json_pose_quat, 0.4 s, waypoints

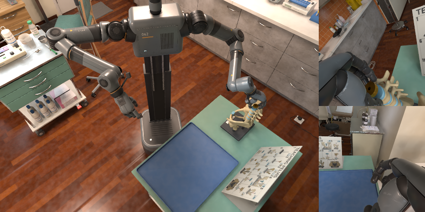R 484 -145 474, -12 44 -89, 99 15 -6, 28, tips 17 16 108, 27 77 109, 6 43 74, -13 40 67. L 426 534 298, 0 3 -100, -11 -99 -3, 34, tips 17 -21 123, 26 -72 124, 6 -72 125, -13 -41 66. Base. Camera 1100 -79 1389, -57 4 -82, 11 99 -3
{"right": {"position": [0.484, -0.145, 0.474], "rotation": [0.198, -0.638, -0.732, -0.131], "gripper": 0.028, "thumb": [0.017, 0.016, 0.108], "index": [0.027, 0.077, 0.109], "middle": [0.006, 0.043, 0.074], "ring": [-0.013, 0.040, 0.067]}, "left": {"position": [0.426, 0.534, 0.298], "rotation": [0.014, -0.998, 0.054, -0.001], "gripper": 0.034, "thumb": [0.017, -0.021, 0.123], "index": [0.026, -0.072, 0.124], "middle": [0.006, -0.072, 0.125], "ring": [-0.013, -0.041, 0.066]}, "base": [0.000, 0.000, 0.000]}

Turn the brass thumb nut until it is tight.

{"right": {"thumb": [0.017, 0.016, 0.107]}, "left": {"position": [0.424, 0.534, 0.297], "rotation": [0.014, -0.999, 0.049, 0.005], "middle": [0.006, -0.073, 0.124]}}
